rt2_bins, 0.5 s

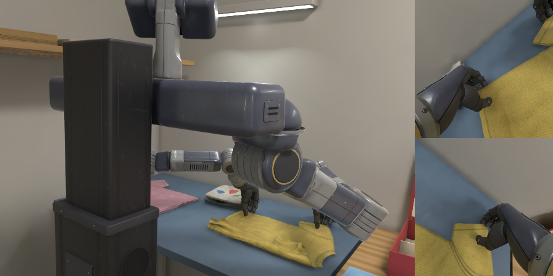R 678 -124 20, 3 0 -100, 100 0 3, 30, tips 15 24 124, 21 69 126, 4 69 125, -12 70 122, -28 72 109. L 606 117 21, 3 0 -100, -100 0 -3, 31, tips 15 -24 125, 21 -69 125, 4 -70 126, -12 -70 122, -27 -72 109. Base. Camera -490 -506 484, 79 60 -16, 61 -79 4

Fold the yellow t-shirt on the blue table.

0 128 127 125 128 128 128 174 128 128 128 128 128 128 128 128 128 128 128 128 128 128 128 128 128 125 128 128 128 173 128 128 128 128 128 128 128 128 128 128 128 128 128 128 128 128 128 128
